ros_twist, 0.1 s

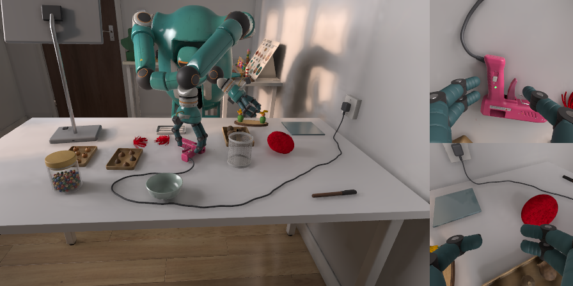R 393 316 109, 20 80 -56, 97 -24 1, 48, tips 0 -33 129, 12 32 131, -12 32 130. L 600 61 44, -1 0 -100, -44 -90 0, 61, tips 0 39 145, 12 -38 147, -12 -38 147. Base. Camera 1417 193 452, -90 -5 -43, -7 100 3

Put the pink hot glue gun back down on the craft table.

right_twist: {linear: {x: 0.000, y: 0.000, z: 0.000}, angular: {x: 0.00, y: 0.00, z: 0.00}}
right_gripper: {position: 0.048}
right_thumb: {thumb_x: 0.000, thumb_y: 0.000, thumb_z: 0.000}
right_index: {index_x: 0.000, index_y: 0.000, index_z: 0.000}
right_middle: {middle_x: 0.000, middle_y: 0.000, middle_z: 0.000}
left_twist: {linear: {x: 0.000, y: 0.001, z: 0.113}, angular: {x: 0.00, y: 0.00, z: 0.00}}
left_gripper: {position: 0.061}
left_thumb: {thumb_x: 0.000, thumb_y: 0.000, thumb_z: 0.000}
left_index: {index_x: 0.000, index_y: 0.000, index_z: 0.000}
left_middle: {middle_x: 0.000, middle_y: 0.000, middle_z: 0.000}
cmd_vel: {linear: {x: 0.000, y: 0.000}, angular: {z: 0.00}}
